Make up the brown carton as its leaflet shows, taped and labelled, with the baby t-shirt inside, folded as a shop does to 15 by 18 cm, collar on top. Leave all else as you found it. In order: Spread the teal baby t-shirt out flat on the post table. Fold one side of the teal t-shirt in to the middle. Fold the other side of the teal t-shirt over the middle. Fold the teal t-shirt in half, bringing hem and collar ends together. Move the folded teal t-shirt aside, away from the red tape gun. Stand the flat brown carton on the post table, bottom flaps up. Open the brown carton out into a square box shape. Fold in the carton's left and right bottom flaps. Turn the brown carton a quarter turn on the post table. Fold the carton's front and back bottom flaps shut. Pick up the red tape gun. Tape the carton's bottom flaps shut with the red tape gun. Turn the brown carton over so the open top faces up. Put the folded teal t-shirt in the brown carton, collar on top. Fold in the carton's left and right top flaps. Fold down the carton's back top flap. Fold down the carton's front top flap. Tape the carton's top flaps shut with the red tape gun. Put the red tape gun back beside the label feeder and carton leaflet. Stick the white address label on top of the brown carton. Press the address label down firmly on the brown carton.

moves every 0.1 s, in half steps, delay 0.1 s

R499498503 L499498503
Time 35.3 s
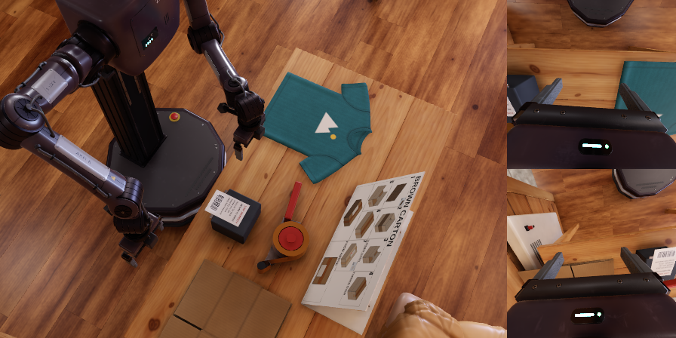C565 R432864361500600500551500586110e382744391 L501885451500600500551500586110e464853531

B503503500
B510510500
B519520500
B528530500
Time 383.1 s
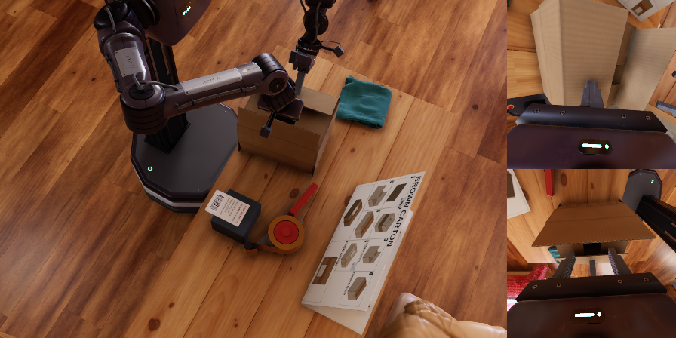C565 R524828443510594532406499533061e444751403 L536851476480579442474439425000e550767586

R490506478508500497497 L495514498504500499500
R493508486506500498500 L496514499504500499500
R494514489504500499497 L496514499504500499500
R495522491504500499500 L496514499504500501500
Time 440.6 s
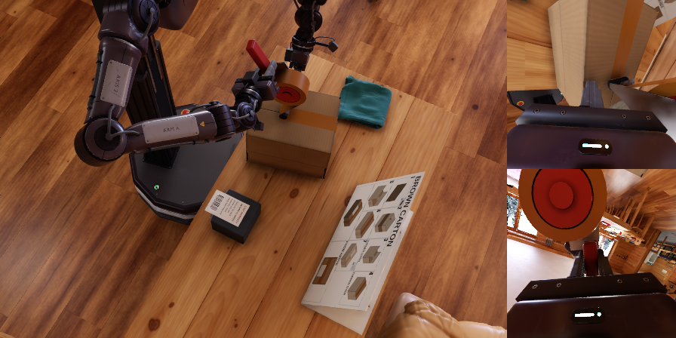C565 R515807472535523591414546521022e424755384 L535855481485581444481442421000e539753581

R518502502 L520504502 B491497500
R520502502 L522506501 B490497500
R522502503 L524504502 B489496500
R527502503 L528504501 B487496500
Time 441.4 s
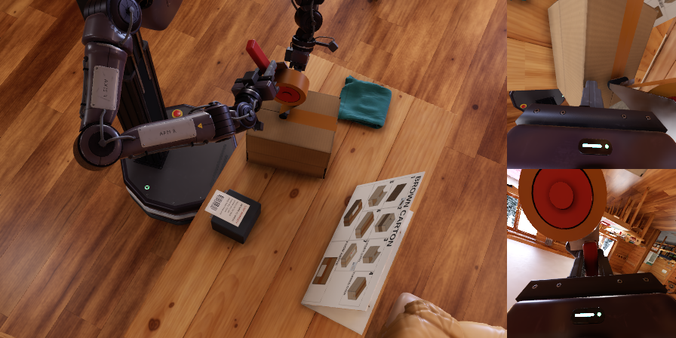C565 R515807472535523591414546521022e421763385 L535855481485581444481442421000e528752579

R530502502 L532504501 B485495500
R530502502 L530504502 B485495500
R530502502 L530504502 B485496500
R529502503 L529506503 B487496500
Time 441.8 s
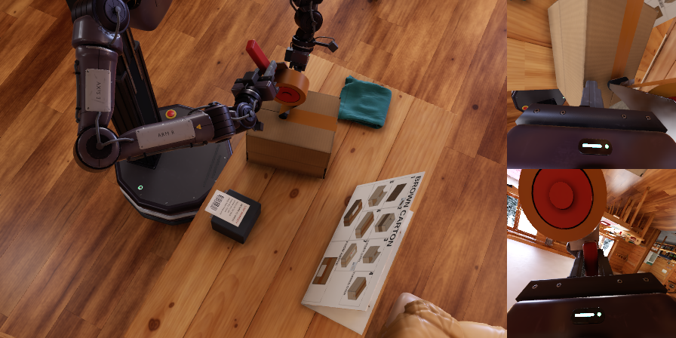C565 R515807472535523591414546521022e419767386 L535855481485581444480442421000e521752578

R525502504 L524506502 B488496500
R525502504 L524506502 B489496500
R522502501 L522504501 B490496500
R518502502 L518504502 B491497500
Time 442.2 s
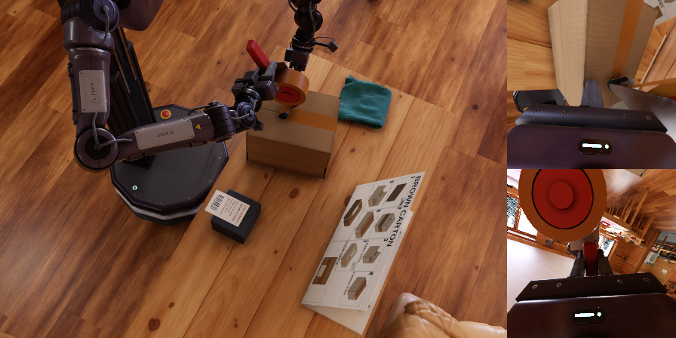C565 R515807472535523591414546521022e418769387 L535855481485581444480442421000e516752576

R513502502 L513504502 B493498500
R510502503 L509506501 B495499500
R505502502 L505506502 B497499500
hold
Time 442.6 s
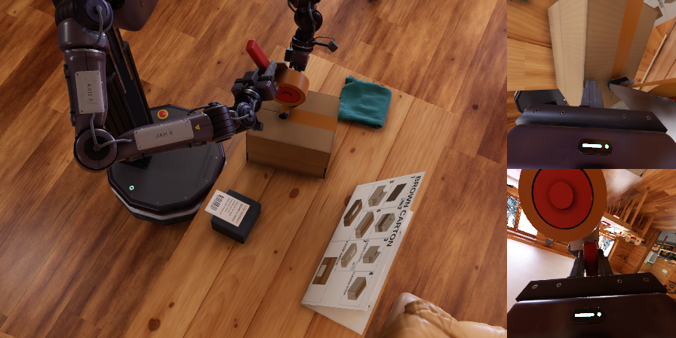C565 R515807472535523591414546522022e417770387 L535855481485581444480442421000e514753575

hold
R498498501500500500500 L498500501500500500500
hold
L500502500
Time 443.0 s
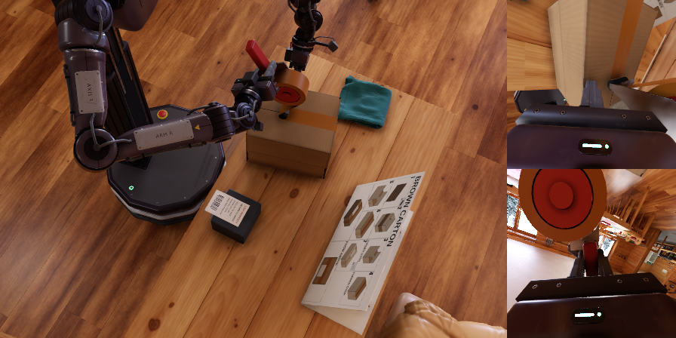C565 R515807472535522591414546522022e417770387 L535855481485581443481441421000e514753575

L500504500
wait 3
R499500503
R495502504499500498500
R489504506499500496500
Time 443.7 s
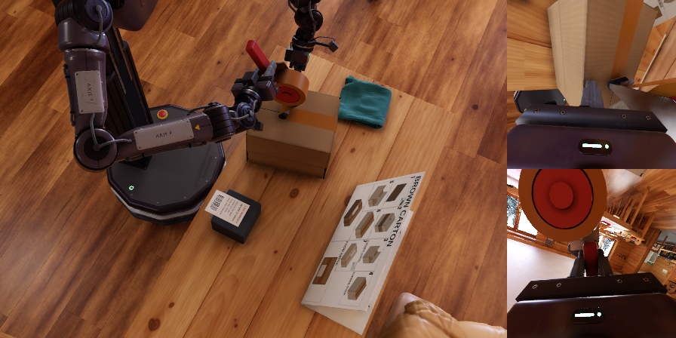C565 R514807472535522591414547522022e417770387 L535855481485581443481441421000e514753575

R487504505499500496500
R483504506499500498500
R479502507499500498500
R477502506499500496500
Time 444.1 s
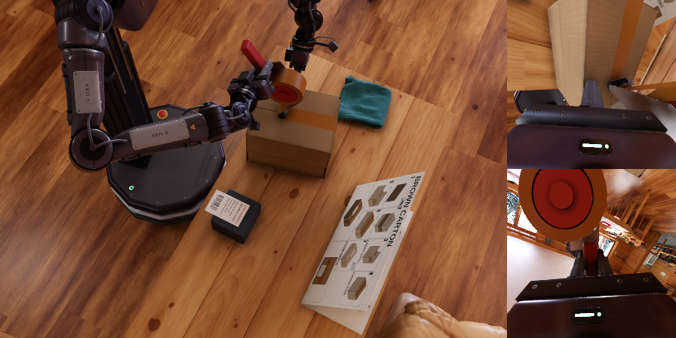C565 R511808473536522591416550521022e414769387 L535855481485581443481441421000e514753575

R475502507499500496500
R472502510498500494500
R470504511498498494500
R469504509498498494500
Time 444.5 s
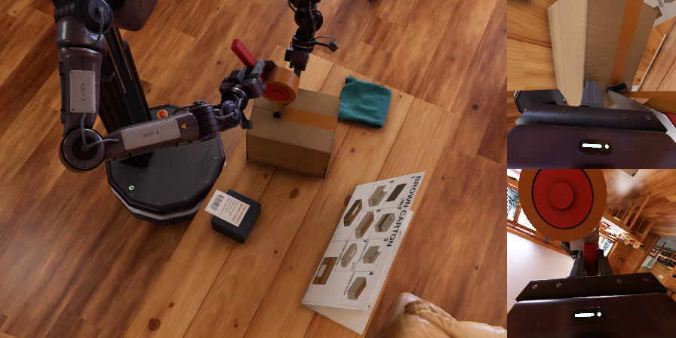C565 R505809474537521590419554520022e410767386 L535855481485581443481441421000e514753575

R467502509497500492500
R466504512497500492500
R468504511497500492500
R467504509497500492500
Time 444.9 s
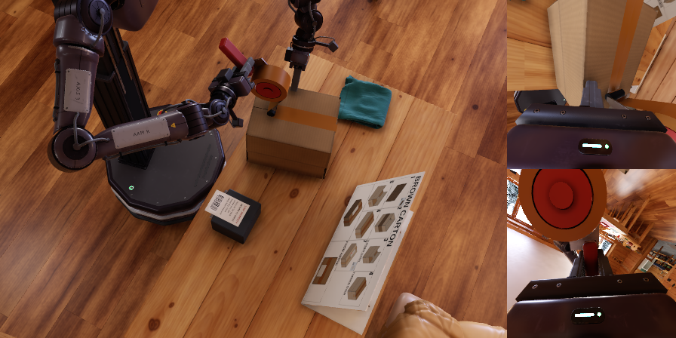C565 R498810476538521590422559520022e405765385 L535855481485581443480441421000e514753575

R465504510497500491500
R465504510499500490500
R466502512499498492500
R468502511497498491500
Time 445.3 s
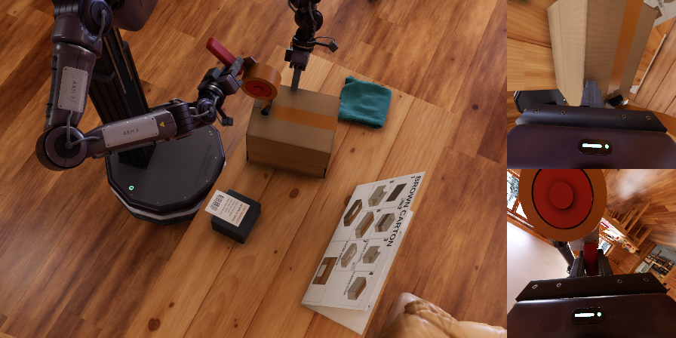C565 R491811478539520590425564519022e401762384 L535855481485581443480441421000e514753575

R472506510497500491500 L499504503
R473508507499500490500
R473506507499500492500
R475504509498500494500
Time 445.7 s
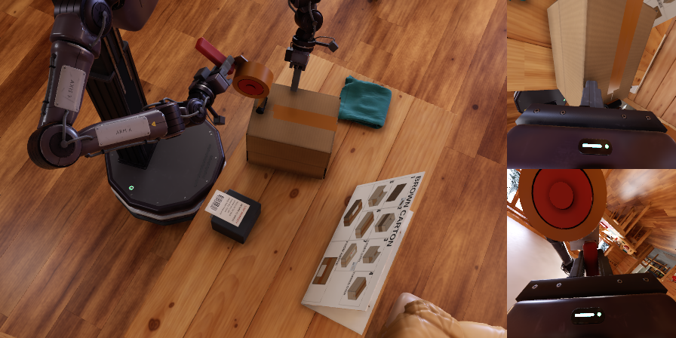C565 R486813479541518589429569518022e398760384 L535855481485581443480441421000e514753575

R480504509498500494500
R482504508
R485504505499500496500
R491506503
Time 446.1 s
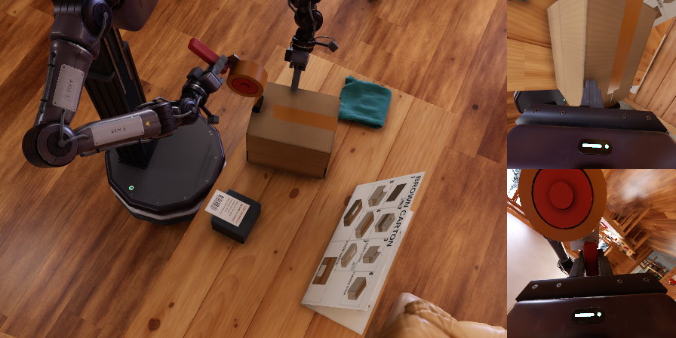C565 R481814480542518589432572517022e396758384 L535855481485581443480441421000e514753575

R493504505
hold
hold
hold
R503492501
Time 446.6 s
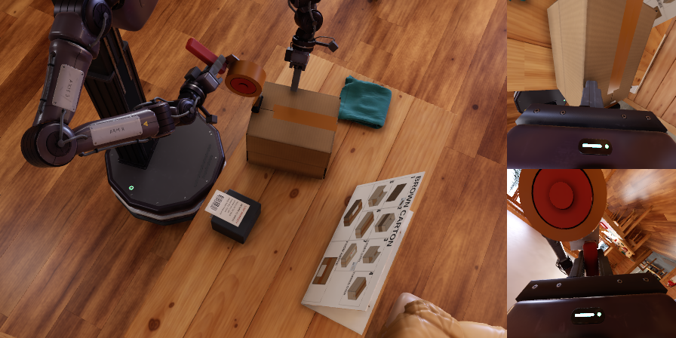C565 R481815481542518589433573517022e396758384 L535855481485581443480441421000e514753575

R506486498500498506500
R511476496501498508500
R520468495503500508500
R523468494503500509500
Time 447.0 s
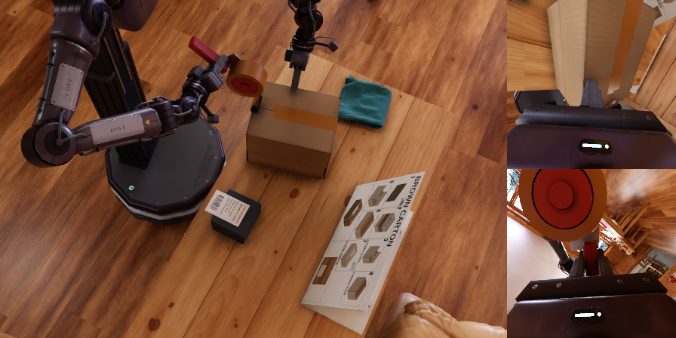C565 R483811480540520590428567517022e397757384 L535855481485581443480441421000e514753575

R525470493503500509500
R531474491503500509500
R539478491503500509500
R551482489504500511500
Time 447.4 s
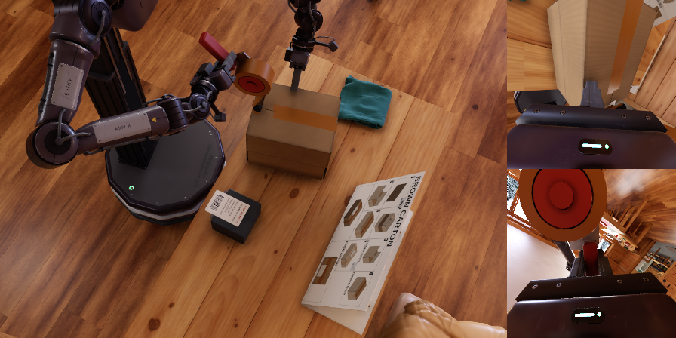C565 R490806477538521590422559519022e399758384 L535855481485581443480441421000e514753575

R561482485503500514500
R569482485503500516500
R576484482504502518500
R583484482505502520500
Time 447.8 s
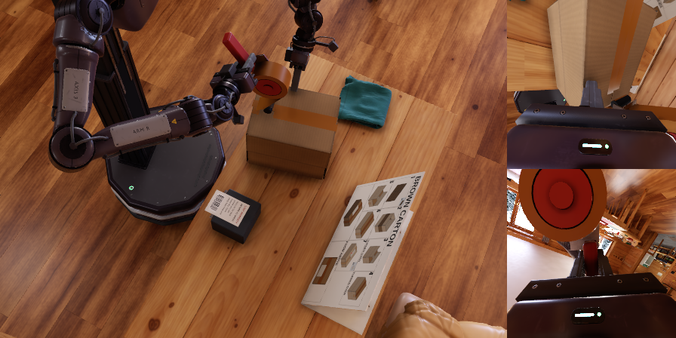C565 R505802473534523591414547521022e409766385 L535855481485581443480441421000e514753575

R585484481505500520500
R587484482505500520500
R587484482505502520500
R583486482504502518500
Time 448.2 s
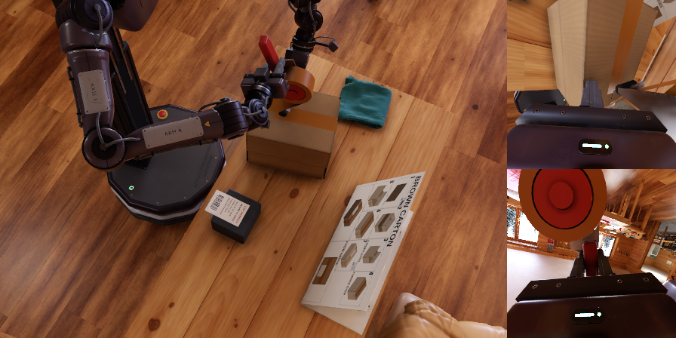C565 R525800469530525592407531522022e427771389 L535855481485581443480441421000e514753575

R579488483504502518500
R575488484503500516500
R568490487503500514500
R557490488502502512500
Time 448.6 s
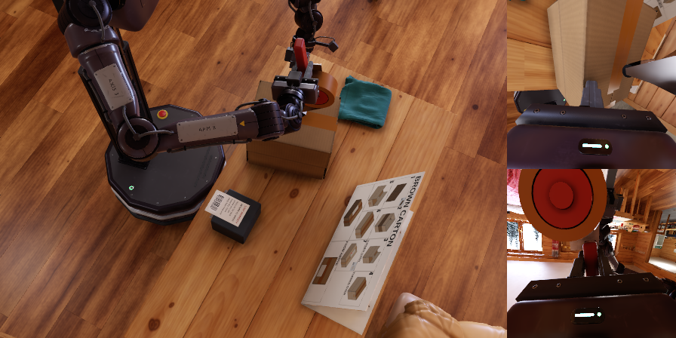C565 R542798465527526593404517523022e445769396 L535855481485581443480441421000e514753575

R545492491503502509500
R530494494502500506500
R518496496501500504500
hold
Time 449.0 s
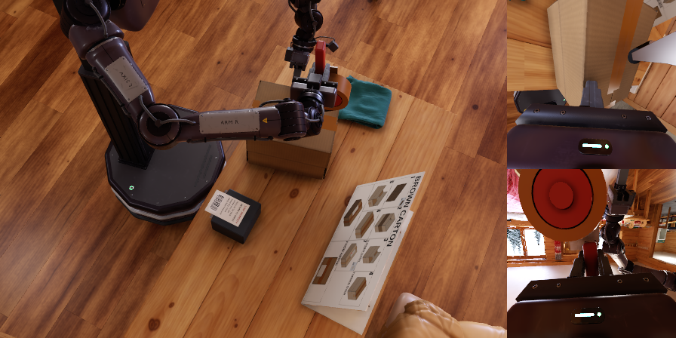C565 R550797463525526593403510523022e453765400 L535855481485581443480441422000e514753575

R499496503
R496496501500500500500
hold
hold
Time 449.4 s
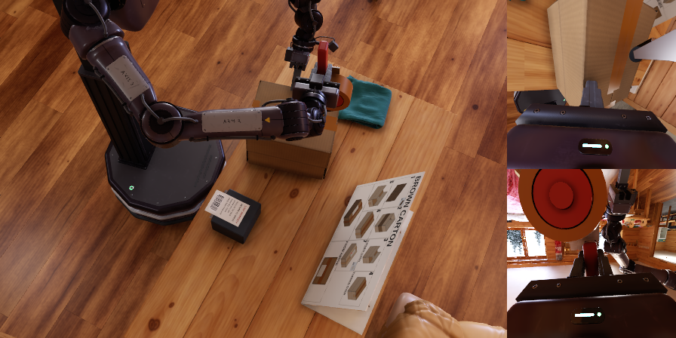C565 R550797463525526593403510523022e454765401 L535855481485581443480441422000e514753575

L494504502 B501500500
L491504503 B504500500
R499498503 L485504505 B507500500
L481504507 B509500500
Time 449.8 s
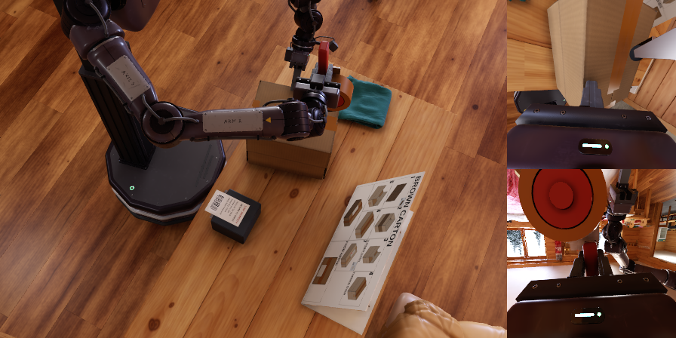C565 R551797463525526593403510523022e454765400 L535855481485581443480441421000e514753576

L477504508 B510500500
L474504509 B512500500
L470504511 B514500500
L468504511 B515500500
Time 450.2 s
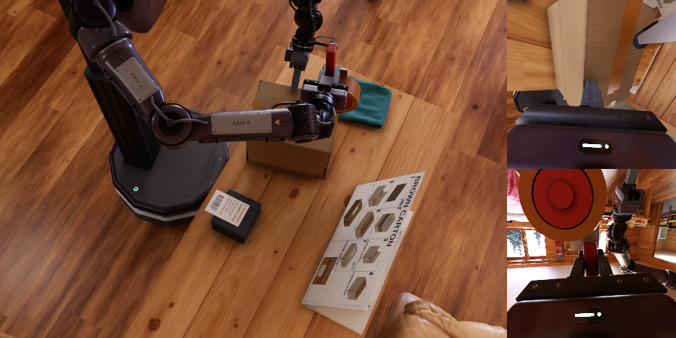C565 R556797461525526593403510523022e460765399 L535855481485581443480441421000e519752578

L467504509 B515500500
L467504509 B515500500
L470504511 B514500500
L472504510 B513500500
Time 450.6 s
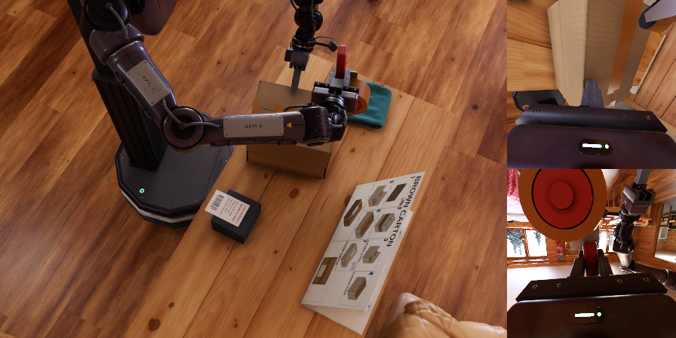C565 R563797460525526593403510523022e467765397 L535855481485581443481441421000e525752579

L474504509 B512500500
L477504508 B510500500
L483504506 B508500500
L487504505 B506500500
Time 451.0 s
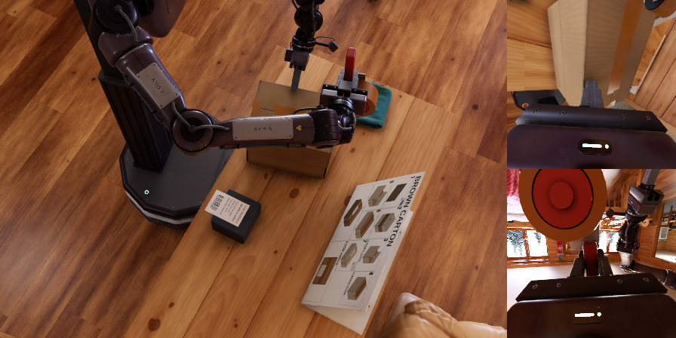C565 R567797458525526593403510523022e471765396 L535855481485581443481441421000e529752580

hold
L496504501
hold
hold
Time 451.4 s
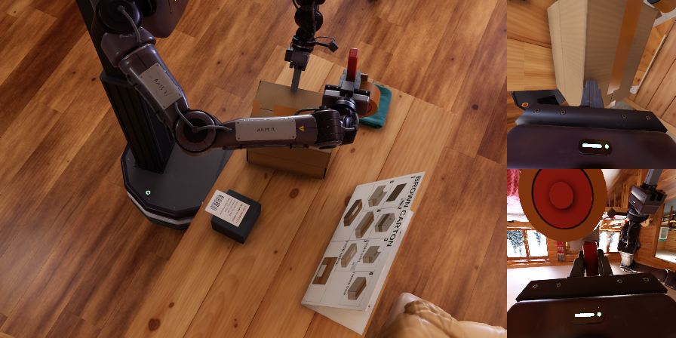C565 R568797458525526593403510523022e472765396 L535855481485581443480441421000e529752580

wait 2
L498500501500500500500
L498502501
L498506501
L498508501
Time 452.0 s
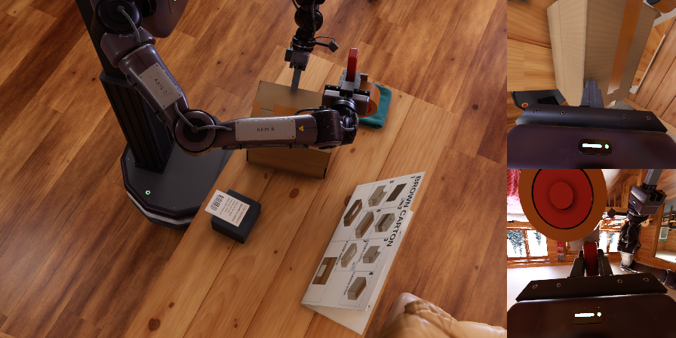C565 R568797458525526593403510523022e472765396 L535855481485581443480441422000e529753580

L498508501
L498510501
hold
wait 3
R506500498
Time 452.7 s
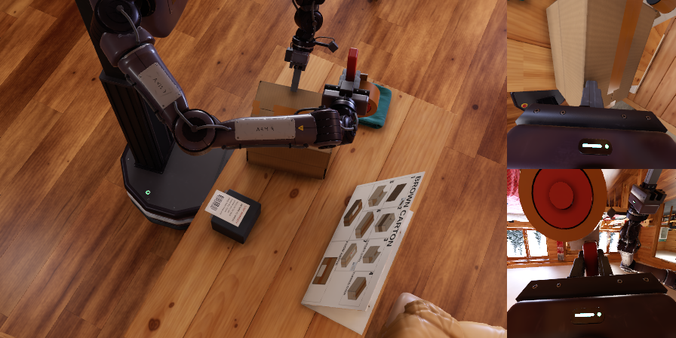C565 R568797458525526593403510523022e472765396 L535855481485580442480441422000e529753580

R514502497500500500500
R524506496501500502500
R532510495501500504500
R536514494501502504500
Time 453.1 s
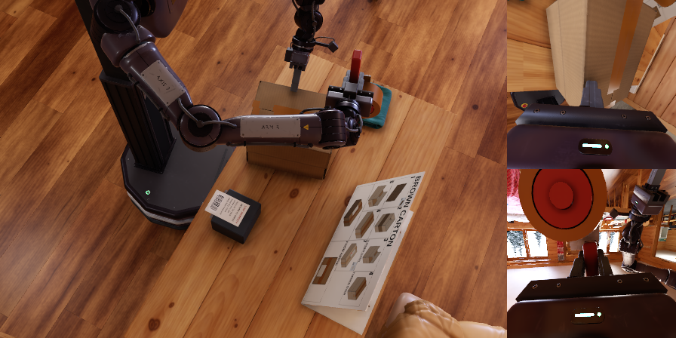C565 R572799457525526593403508523022e478762401 L535855481485580443480441422000e529753580

R532516493
R520518495501502502500
R510518499501500502500
R504524499501500502500
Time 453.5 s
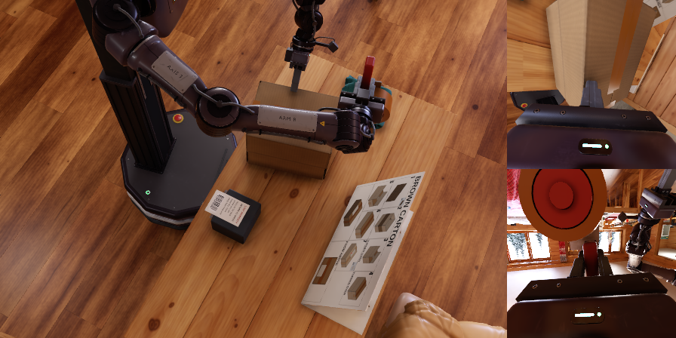C565 R578803456525526593403505524022e485760408 L535855481485580442481440422000e529753580

R502528499501500502500
R498534501
R499536503499500503500
R498538501
